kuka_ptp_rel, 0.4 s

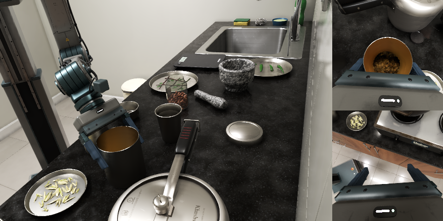R joints 39 13 77 40 -102 117, 719 -254 226, 22 47 -86, 93 -36 4, 110. L joints 16 3 87 -16 -68 -151, 682 327 78, 58 30 -76, 46 -89 0, 99. Torso joints 920. Camera 1198 309 472, -83 23 -51, 32 94 -11

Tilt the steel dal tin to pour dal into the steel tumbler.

L: PTP_REL {A1 -0.01, A2 -0.03, A3 -0.01, A4 -0.09, A5 0.02, A6 -0.02}
L: GRIP(89.2)
